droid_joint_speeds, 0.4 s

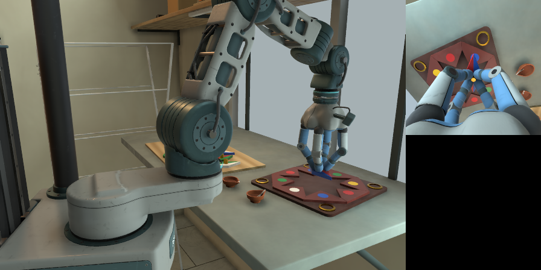R joints -13 -13 18 104 0 58 -115, 561 204 92, -1 0 -100, -78 62 0, 9, tips 0 -14 157, 14 0 158, 0 15 158, -14 0 157. Torso joints 585. Base. Camera 175 -571 368, 10 97 -23, 99 -11 -2

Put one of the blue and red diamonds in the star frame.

[0.01, 0.04, 0.34, -0.26, -0.02, -0.07, -0.05, 1.00, 0.000, 0.000, 0.000, 0.000, 0.000, 0.000, 0.000, 0.000, 0.000, 0.000, 0.000, 0.000, 0.000, 0.000, 0.000, 0.000]
